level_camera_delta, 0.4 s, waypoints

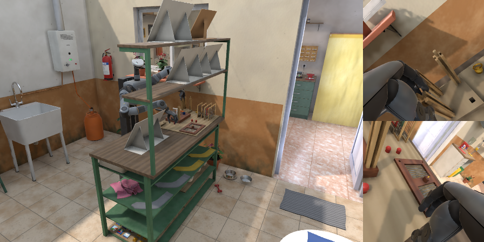R -89 862 2201, 0 100 -1, 100 0 3, 37, tips 17 20 124, 26 73 125, 6 73 125, -13 40 67. L 10 773 2726, 0 100 0, -48 0 -88, 28, tips 17 -24 123, 25 -69 124, 6 -69 124, -13 -40 66. Base. Camera 1857, 0 36 93, 100 0 0

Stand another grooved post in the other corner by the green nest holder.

R500500500500500500499t500500500i500500500m500500500r500500499 L500507500500500500475t501487498i499507499m500508499r500500497
